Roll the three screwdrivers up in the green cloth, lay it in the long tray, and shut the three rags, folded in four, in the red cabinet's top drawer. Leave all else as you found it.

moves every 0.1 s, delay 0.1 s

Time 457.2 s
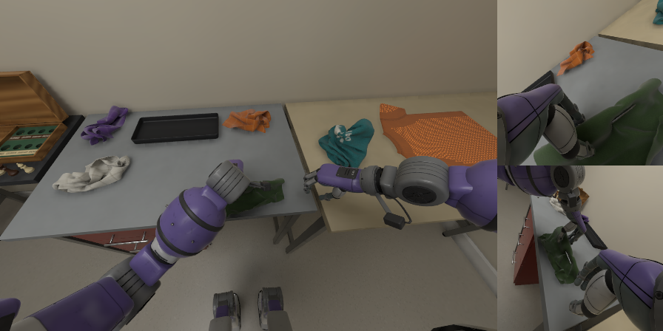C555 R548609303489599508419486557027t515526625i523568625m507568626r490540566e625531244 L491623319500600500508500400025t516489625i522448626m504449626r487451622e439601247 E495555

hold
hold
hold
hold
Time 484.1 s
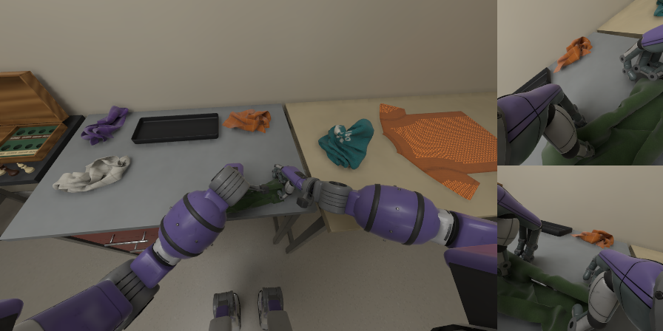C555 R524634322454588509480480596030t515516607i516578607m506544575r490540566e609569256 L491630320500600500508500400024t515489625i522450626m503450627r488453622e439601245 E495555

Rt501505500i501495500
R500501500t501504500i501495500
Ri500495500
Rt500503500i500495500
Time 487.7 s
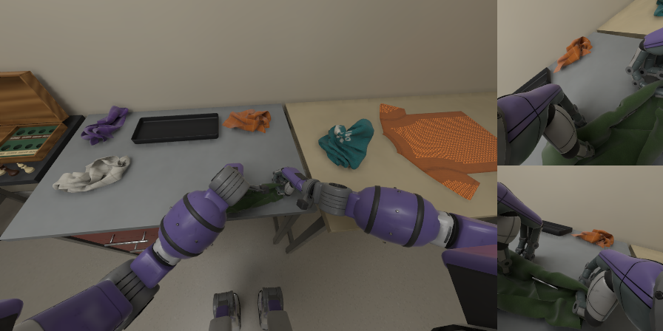C555 R524634322454588509480479596000t517537607i521550608m506545563r490542556e609569255 L491630320500600500508500400023t515489625i522450625m503450627r488453622e439601245 E495555

hold
hold
hold
hold
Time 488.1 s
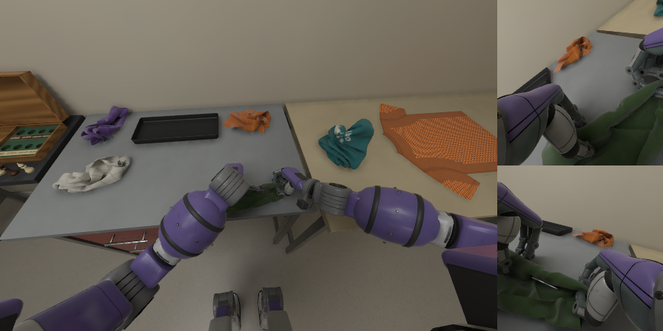C555 R524634322454588509480479596000t517537607i521550608m506545563r490543556e609569255 L491630320500600500508500400023t515489625i522450625m503450627r488453622e439601245 E495555

hold
hold
hold
hold
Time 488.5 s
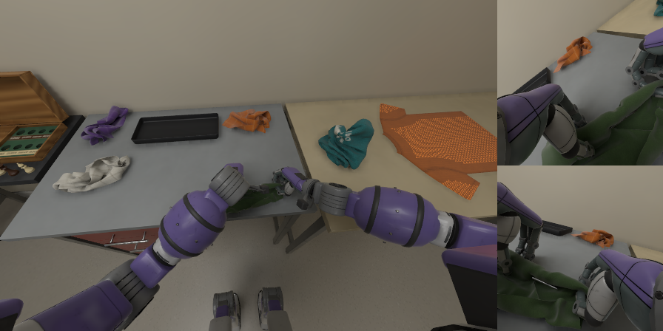C555 R524634322454588509480479596000t517537607i521550608m506545563r490543556e609569255 L491630320500600500508500400023t515489625i522450625m503450627r488453622e439601245 E495555

hold
hold
hold
R500498499 L500500500
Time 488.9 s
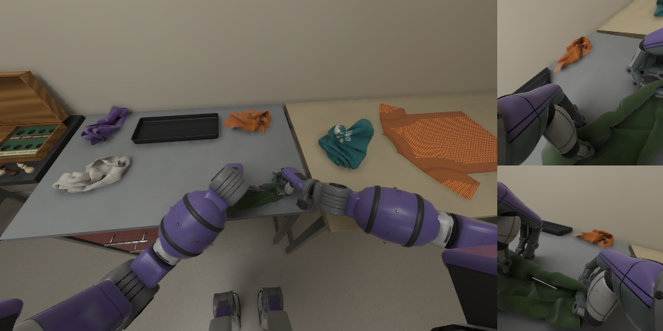C555 R524634322454588509480479596000t517537607i521550608m506545563r490543556e609569255 L491630320500600500508500400023t515489625i522450625m503450627r488453622e439601245 E495555

R501496498 L500498500
R501494497 L500496500e498499504
R501493497 L500494500
R501493497 L500495500t501483498i499504498
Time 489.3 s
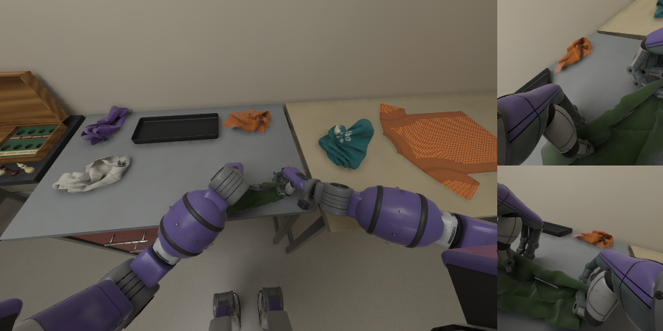C555 R524633321454588509480479596000t517537607i521550608m506545563r490543556e610568255 L491628320500600500508500400018t515485625i521453624m503450627r488454621e439601246 E495555

R501492498e504492502 L500494500m501505497
R501492498 L500493500t501486498
R501491499 L500492501t501485497i500504498m500502499
R501492499 L500493501t501484497i500505498
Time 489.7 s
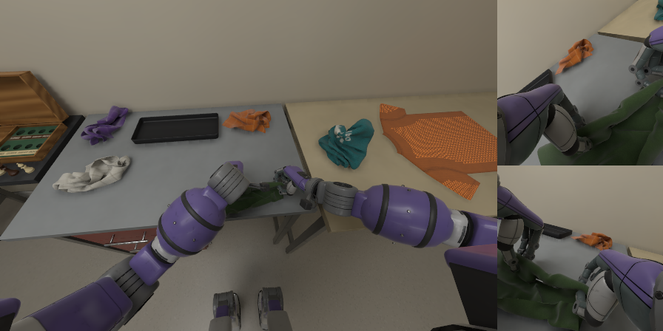C555 R524629320454588510480479596000t517537607i521550608m506545563r490543556e611566255 L490626320500600500508500400010t515479625i521454624m504454625r488453622e439601247 E495555

R501492499 L500492500
R500492499 L500492500
R500491500 L501492500
R500491500 L500492500
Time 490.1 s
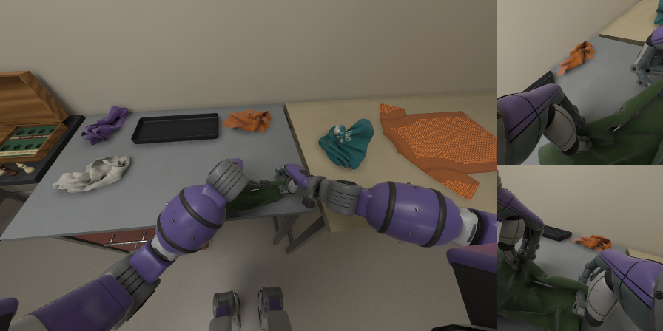C555 R525626319454588509480479596000t517537607i521550608m506545563r490543556e613564255 L490623320500600500508500400009t515478625i522454624m504454625r488453622e439600248 E495555

R500492500 L500491500
R500492500 L500491500
R500491499 L500491500
R500493499 L500492500
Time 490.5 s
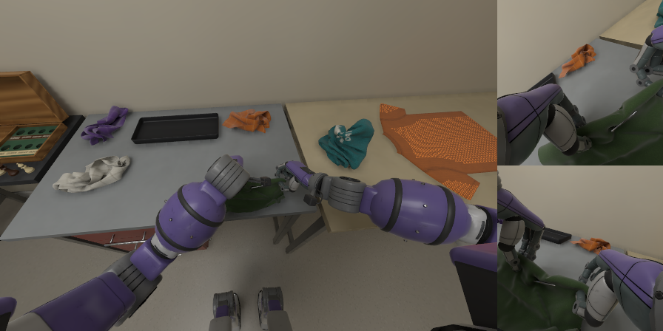C555 R525622319454588509480479596000t517537607i521550608m506545563r490543556e614562255 L491619320500600500508500400009t515478625i522454624m504454625r488453622e440600249 E495555

R500495500 L500494500
hold
hold
hold
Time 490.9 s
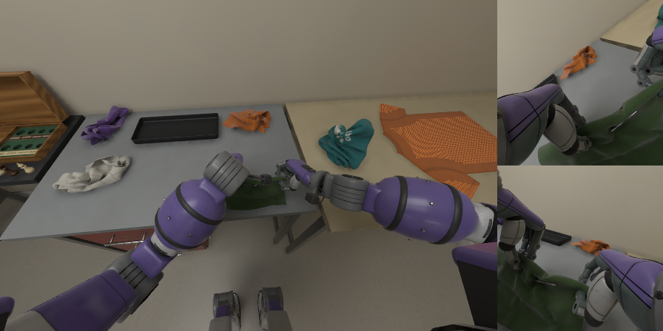C555 R525620319454588509480479596000t517537607i521550608m506545563r490543556e614560255 L490617320500600500508500400009t515478625i522454624m504454625r488453622e440600250 E495555

hold
hold
hold
R500497501 L500497501
R500494502499500500500 L500494503501500500500
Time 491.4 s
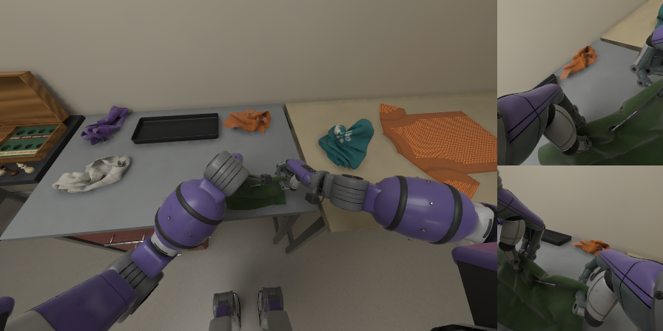C555 R525620319454588509480479596000t517537607i521550608m506545563r490543556e614560255 L491617320500600500508500400008t515478625i522453624m504454625r488453622e440600250 E495555

R500491504 L500491504502500500500
R500490504499500499500 L500490504502500500500
R500488504499500499500 L500488504502500500500
R499489504498500500500 L499489504502500500500
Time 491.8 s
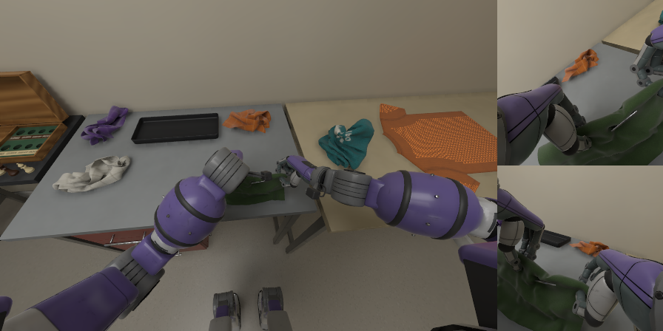C555 R525616321454589508480480596000t517537607i521550608m506545563r490543556e615558257 L491613321500600502508502400008t515478624i522453624m504454625r488453622e441599252 E495555

R499488505 L499489504
R499489505499500499500 L500489504502500500500
R500489504499500499500 L500488505
R500489504 L500489504502500501500
